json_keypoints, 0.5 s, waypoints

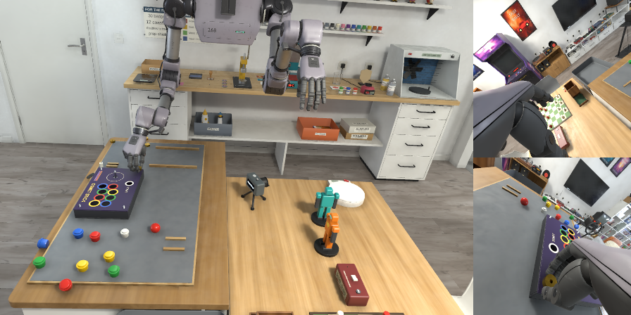R 390 -343 952, 0 1 -100, 95 -31 -1, 18, tips 15 31 124, 22 64 126, 5 64 125, -12 43 56, -28 40 51. L 590 256 1363, 0 0 -100, -100 0 0, 96, tips 15 12 123, 26 -105 124, 5 -106 125, -16 -106 122, -40 -102 103. Base. Camera 1650 3 1723, -87 5 -48, 1 100 7
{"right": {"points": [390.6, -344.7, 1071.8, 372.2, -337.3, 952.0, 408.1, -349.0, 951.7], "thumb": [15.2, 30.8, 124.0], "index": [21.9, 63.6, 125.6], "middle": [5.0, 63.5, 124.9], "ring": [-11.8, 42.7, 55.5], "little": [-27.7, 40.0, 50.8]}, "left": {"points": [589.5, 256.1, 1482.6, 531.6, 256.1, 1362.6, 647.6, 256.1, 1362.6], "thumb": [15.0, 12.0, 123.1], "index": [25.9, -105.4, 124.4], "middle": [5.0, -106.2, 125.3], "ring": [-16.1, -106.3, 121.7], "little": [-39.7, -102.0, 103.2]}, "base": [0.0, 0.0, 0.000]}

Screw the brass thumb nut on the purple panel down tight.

{"right": {"points": [391.6, -344.3, 1072.5, 388.6, -333.2, 952.5, 393.4, -355.4, 952.5], "thumb": [16.4, 45.7, 120.0], "index": [20.9, 54.1, 122.7], "middle": [5.0, 57.4, 122.5], "ring": [-11.6, 42.4, 55.9], "little": [-27.5, 40.0, 50.8]}, "left": {"points": [589.4, 255.6, 1482.3, 531.4, 255.6, 1362.3, 647.4, 255.6, 1362.3]}, "base": [0.1, -0.1, 0.000]}
